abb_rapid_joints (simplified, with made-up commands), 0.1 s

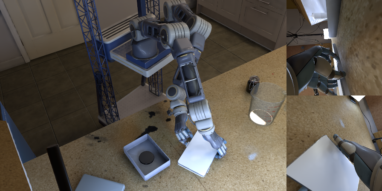R joints 20 65 -10 65 36 37 -59, 806 -376 10, -25 -4 -97, 95 15 -26, 0, tips 54 80 67, 19 78 88, 4 79 93, -12 79 88. L joints -30 76 37 71 27 -38 -101, 724 -414 21, 70 1 -71, -26 93 -25, 26, tips 11 -5 104, 20 -51 105, 6 -37 62, -8 -28 56. Torso joints 559. Camera 1105 -976 909, -56 49 -67, 71 70 -8
T_ROB_R: MoveAbsJ [20.4,65.1,-9.8,64.5,35.9,36.7,-58.8], v10, fine, tool0;
T_ROB_R: g_MoveTo 0.0;
T_ROB_R: Set_thumb [54.5,80.4,66.5];
T_ROB_R: Set_index [19.1,77.8,87.8];
T_ROB_R: Set_middle [3.5,79.5,92.8];
T_ROB_R: Set_ring [-12.4,78.8,88.3];
T_ROB_L: MoveAbsJ [-30.4,76.1,37.0,71.3,27.4,-38.2,-100.9], v10, fine, tool0;
T_ROB_L: g_MoveTo 26.4;
T_ROB_L: Set_thumb [11.4,-5.2,103.6];
T_ROB_L: Set_index [19.9,-51.4,104.7];
T_ROB_L: Set_middle [5.6,-36.8,62.2];
T_ROB_L: Set_ring [-8.2,-27.8,56.4];
Set_torso [559.0];

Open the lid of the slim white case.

T_ROB_R: MoveAbsJ [20.9,65.3,-10.1,66.9,35.4,36.7,-59.1], v200, fine, tool0;
T_ROB_R: Set_thumb [54.5,80.4,66.4];
T_ROB_R: Set_index [19.3,67.6,87.6];
T_ROB_R: Set_middle [4.2,70.8,93.8];
T_ROB_R: Set_ring [-10.7,65.6,89.0];
T_ROB_L: MoveAbsJ [-28.2,77.8,38.3,69.4,20.2,-38.3,-96.9], v200, fine, tool0;
T_ROB_L: g_MoveTo 26.3;
T_ROB_L: Set_thumb [10.7,-6.3,103.6];
T_ROB_L: Set_index [17.4,-53.0,104.8];
T_ROB_L: Set_middle [5.6,-36.8,61.9];
T_ROB_L: Set_ring [-8.2,-27.8,56.5];
